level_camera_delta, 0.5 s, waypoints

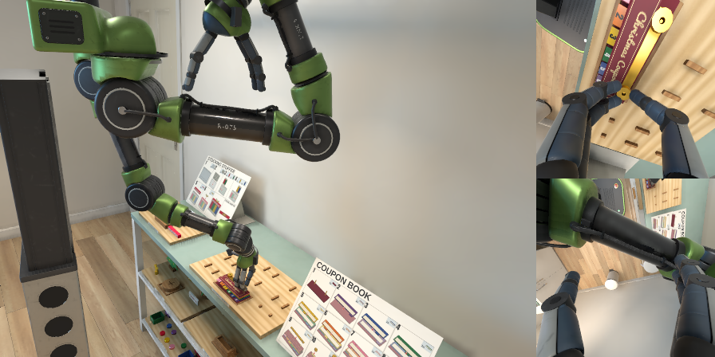R -77 79 715, 0 100 0, 86 0 51, 126, tips 0 -75 146, 12 74 147, -12 74 147. L -33 843 1104, -4 100 -4, 51 6 86, 10, tips 0 14 145, 12 -14 146, -12 -12 146. Base. Camera 1707, 2 35 93, 100 -6 0

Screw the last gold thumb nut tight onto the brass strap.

R500500500 L501501497500599499490t500492497i500508497m500506498 B500500500
